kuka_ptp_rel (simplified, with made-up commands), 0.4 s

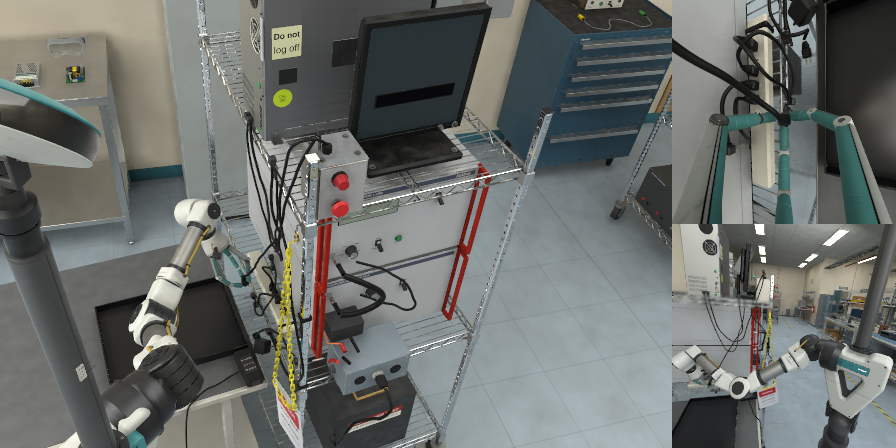R joints 52 24 64 70 110 103 74, 332 -768 88, -48 -20 -85, 79 32 -52, 16, tips 0 -15 197, 13 9 199, -10 6 197. Torso joints 381. Base. Camera -616 267 1608, 38 -63 -67, -82 -57 6

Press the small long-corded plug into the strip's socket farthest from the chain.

PTP_REL {A1 -0.17, A2 1.73, A3 1.39, A4 -1.12, A5 0.82, A6 -1.10, A7 -0.72}
GRIP(16.9)
SET_thumb({thumb_x 1.0, thumb_y -4.8, thumb_z 3.2})
SET_index({index_x 7.1, index_y 2.5, index_z 4.5})
SET_middle({middle_x -5.8, middle_y 3.9, middle_z 3.5})
